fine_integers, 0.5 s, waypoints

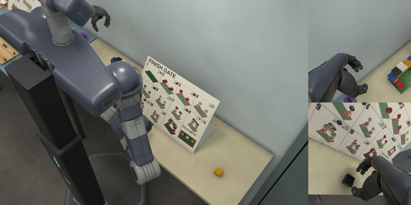R 200 -148 59, -6 -17 -98, 94 -35 0, 43, tips 15 18 124, 23 76 125, 6 75 125, -10 40 66, -21 39 60. L 406 317 310, 0 0 -100, -100 9 0, 41, tips 15 -19 124, 24 -75 125, 6 -75 125, -10 -40 66, -21 -39 60. Base. Camera -324 -727 1328, 44 41 -80, 68 -73 -1
19979,-14768,5900,24897,17278,-2200,4254,1467,1787,12395,2342,7572,12527,565,7510,12462,-969,4039,6620,-2130,3888,5954,40620,31722,31023,21160,-23209,-24,4144,1527,-1856,12413,2361,-7467,12496,589,-7535,12477,-956,-4000,6614,-2109,-3915,5953,0,0,0

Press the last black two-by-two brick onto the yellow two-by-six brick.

19958,-14468,4033,24863,17479,-2115,4247,1475,1715,12399,2342,7530,12523,562,7548,12458,-971,4042,6636,-2064,3898,5882,40630,31722,31017,21161,-23208,-32,4147,1525,-1802,12413,2358,-7507,12494,587,-7540,12474,-958,-4002,6615,-2122,-3948,5885,5,-2,1
